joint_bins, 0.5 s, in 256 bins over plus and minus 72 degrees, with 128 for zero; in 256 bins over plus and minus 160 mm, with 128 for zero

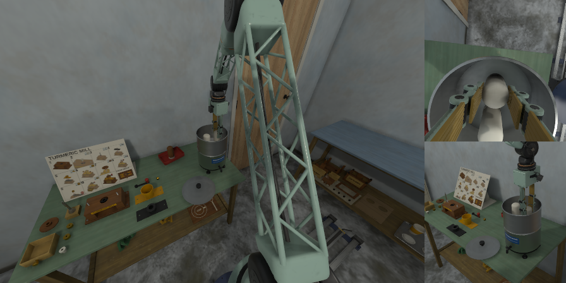R joints 19 37 94 0 48 -107, 796 -264 1043, 0 0 -100, -100 3 0, 48. Torso joints 143. Camera 57 169 1588, 71 -38 -59, -47 -88 0

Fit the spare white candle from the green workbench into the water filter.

128 128 128 128 128 208 55 128
